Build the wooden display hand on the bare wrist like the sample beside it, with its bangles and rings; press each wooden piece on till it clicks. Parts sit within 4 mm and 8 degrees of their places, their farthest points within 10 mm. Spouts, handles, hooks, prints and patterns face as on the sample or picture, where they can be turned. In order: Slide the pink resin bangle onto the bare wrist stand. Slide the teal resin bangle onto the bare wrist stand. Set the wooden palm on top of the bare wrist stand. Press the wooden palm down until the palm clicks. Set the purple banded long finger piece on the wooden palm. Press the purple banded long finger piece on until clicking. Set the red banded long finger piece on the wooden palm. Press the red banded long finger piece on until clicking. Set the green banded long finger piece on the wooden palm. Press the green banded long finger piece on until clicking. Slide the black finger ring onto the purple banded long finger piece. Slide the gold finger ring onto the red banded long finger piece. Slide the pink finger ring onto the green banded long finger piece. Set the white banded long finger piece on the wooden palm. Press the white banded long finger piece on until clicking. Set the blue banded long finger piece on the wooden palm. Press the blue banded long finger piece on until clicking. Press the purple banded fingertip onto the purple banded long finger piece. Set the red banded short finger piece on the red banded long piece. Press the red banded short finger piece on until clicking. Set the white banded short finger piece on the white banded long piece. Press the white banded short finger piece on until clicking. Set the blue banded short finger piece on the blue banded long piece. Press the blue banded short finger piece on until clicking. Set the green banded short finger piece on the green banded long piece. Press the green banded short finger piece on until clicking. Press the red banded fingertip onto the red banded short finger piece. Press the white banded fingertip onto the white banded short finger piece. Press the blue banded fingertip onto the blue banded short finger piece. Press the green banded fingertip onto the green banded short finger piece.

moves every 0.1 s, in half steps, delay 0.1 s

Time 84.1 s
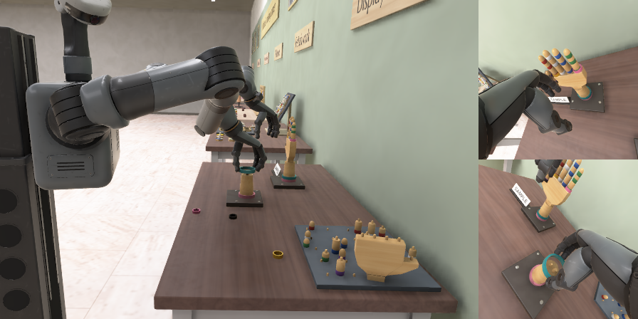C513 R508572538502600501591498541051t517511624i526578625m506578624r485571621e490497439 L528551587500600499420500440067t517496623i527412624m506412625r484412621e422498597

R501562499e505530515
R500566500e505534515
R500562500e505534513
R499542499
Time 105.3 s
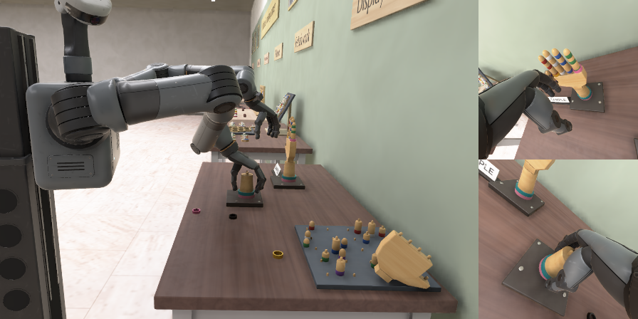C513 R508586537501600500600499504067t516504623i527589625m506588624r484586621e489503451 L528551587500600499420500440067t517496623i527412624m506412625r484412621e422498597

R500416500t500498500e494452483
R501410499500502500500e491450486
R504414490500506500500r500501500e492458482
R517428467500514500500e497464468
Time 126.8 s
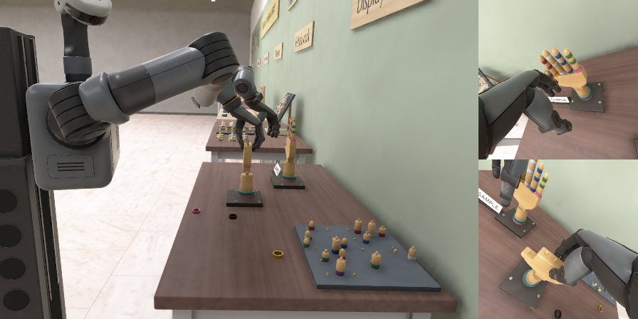C513 R509552537499600500600502508019t517528623i525564624m506563624r486562621e486488443 L528551587500600499420500440067t517496623i527412624m506412625r484412621e422498597

hold
hold
R503502497504496498500
R504504496507492498500
R501506496
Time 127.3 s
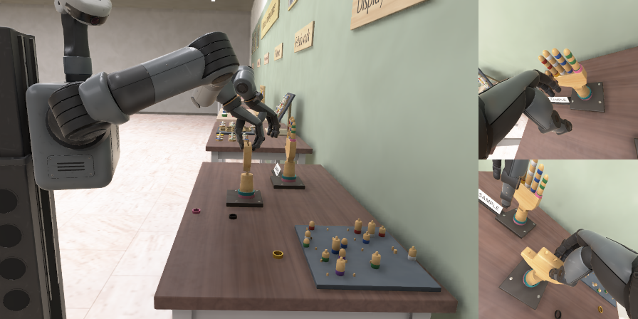C513 R509552537499600502599501510019t517528623i525564624m506563624r486562621e487488441 L528551587500600499420500440067t517496623i527412624m506412625r484412621e422498597

R500508497
R499508501
R499510501
R500514500500500500500
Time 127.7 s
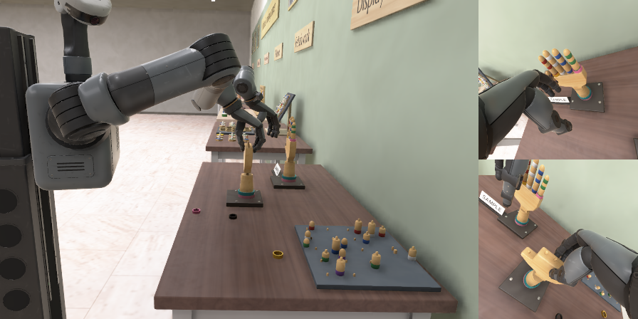C513 R509553536500600503599500512019t517528623i525564624m506563624r486562621e487489441 L528551587500600499420500440067t517496623i527412624m506412625r484412621e422498597

R500500500
hold
hold
hold
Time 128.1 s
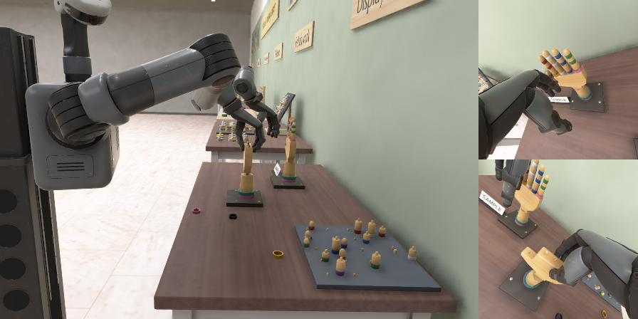C513 R509553536499600503599500512019t517528623i525564624m506563624r486562621e487489441 L528551587500600499420500440067t517496623i527412624m506412625r484412621e422498597

hold
hold
R500496500t504530488m500490496
R500490500
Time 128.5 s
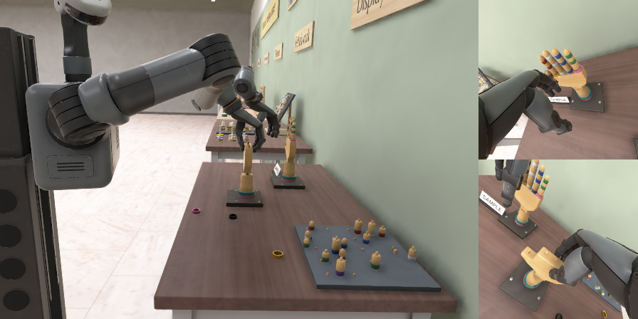C513 R509553536499600503599500512019t517528623i525564624m506563624r486562621e487489441 L528551587500600499420500440067t517496623i527412624m506412625r484412621e422498597

hold
hold
hold
hold
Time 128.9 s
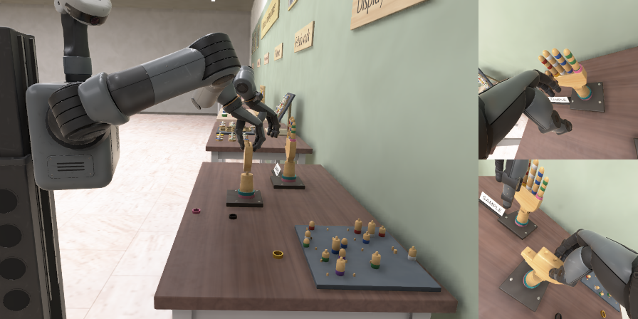C513 R509552536499600503599500512019t518528623i525565624m506563624r486562621e487488440 L528551587500600499420500440067t517496623i527412624m506412625r484412621e422498597

R500500503
R502500504
R502502504
R501506501
R500508500
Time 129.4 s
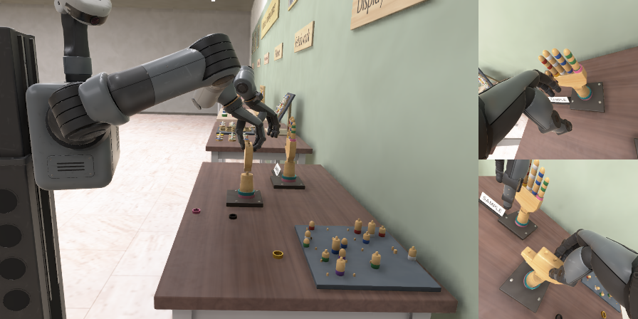C513 R509553537499600503599500512019t518528623i525565624m506563624r486562621e487489441 L528551587500600499420500440067t517496623i527412624m506412625r484412621e422498597

R500510500
R499512499500498500500
R500500500500500500500
hold
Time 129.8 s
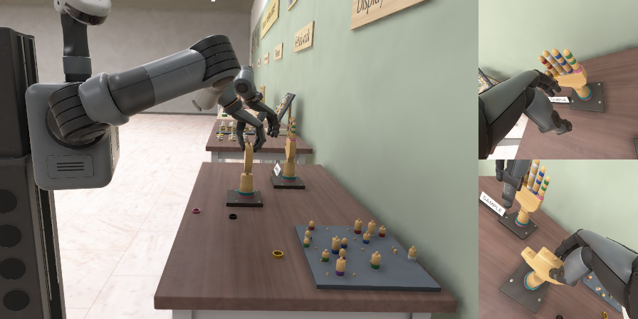C513 R509553537500600503599500512019t518528623i525565624m506563624r486562621e487489441 L528550587500600500420500440067t517496623i527412624m506412625r484412621e422498597

hold
hold
R499500499
hold
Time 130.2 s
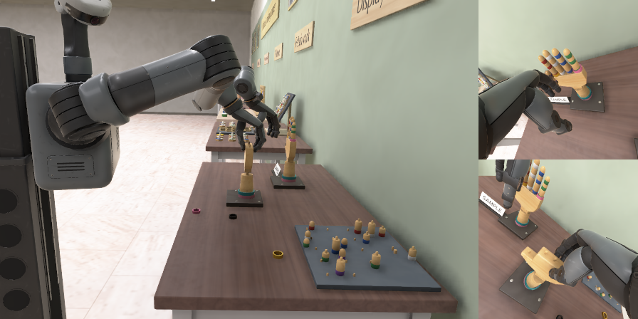C513 R510553537500600503599500512019t518528623i525565624m506563624r486562621e487489441 L528551587500600499420500440067t517496623i527412624m506412625r484412621e422498597

hold
R500496500
R500492500500498500500
R500490500
hold
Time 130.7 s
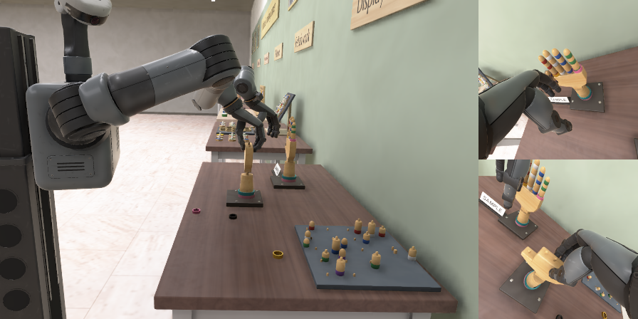C513 R510552537500600503599500513019t518528623i525565624m506563624r486562621e487489441 L528551587500600499420500440067t517496623i527412624m506412625r484412621e422498597

hold
hold
R497500497
R494502495t503530489i499481493r500498500
R496504496
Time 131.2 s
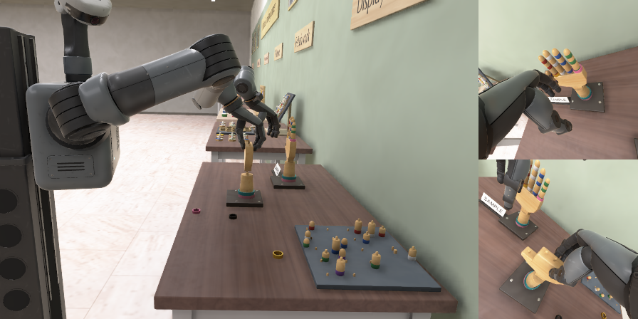C513 R509552537500600503599500513019t518528623i525565624m506563624r486562621e487489441 L528551587500600499420500440067t517496623i527412624m506412625r484412621e422498597

R499506499
R500510500r500496499
R500510500
R500510500
